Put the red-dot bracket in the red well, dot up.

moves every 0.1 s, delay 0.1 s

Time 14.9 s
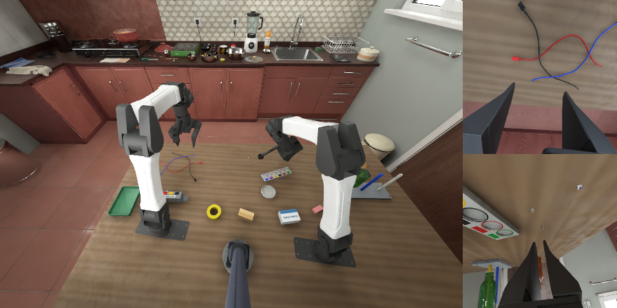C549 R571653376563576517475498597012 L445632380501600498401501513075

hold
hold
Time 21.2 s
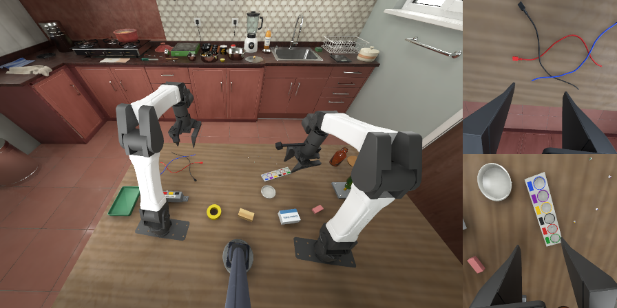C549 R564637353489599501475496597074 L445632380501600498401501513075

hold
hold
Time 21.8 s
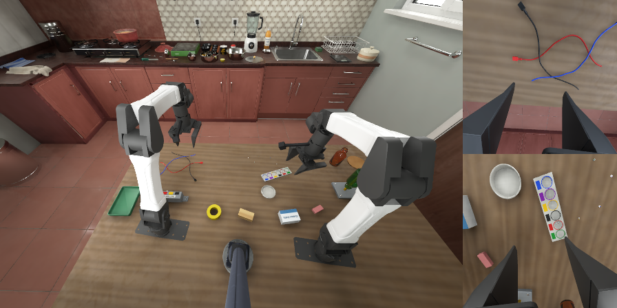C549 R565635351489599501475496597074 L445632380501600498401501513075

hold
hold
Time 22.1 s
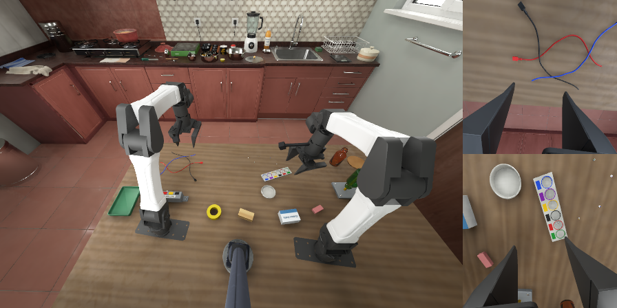C549 R565635351489599501475496597074 L445632380501600498401501513075

done
